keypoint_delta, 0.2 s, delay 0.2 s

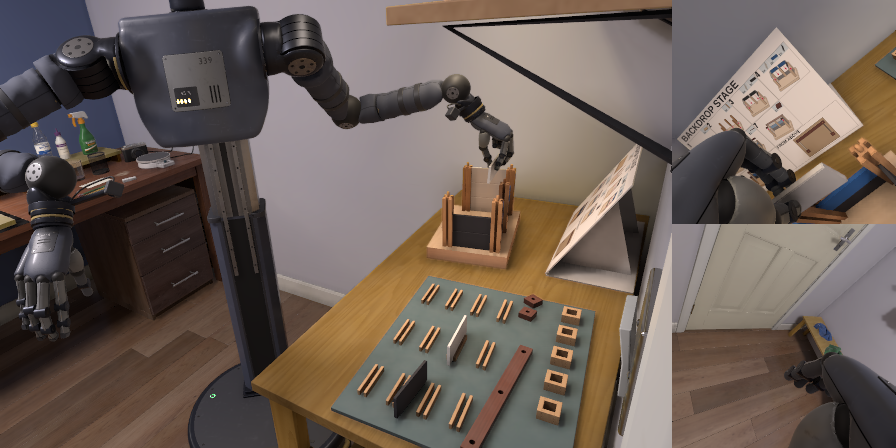R -467 412 640, 0 100 0, 12 0 -99, 96, tips 15 -12 123, 21 106 124, 4 106 125, -13 107 122, -28 104 102. L 385 411 1188, 7 99 13, -88 0 47, 2, tips 15 -37 125, 24 -53 126, 6 -54 126, -10 -41 59, -21 -41 53. Base. Camera 664, -4 42 91, 100 9 0

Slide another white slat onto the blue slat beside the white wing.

R500500500 L556495571504500500496500505t501492498i499504499m500504498r500500500l500500500
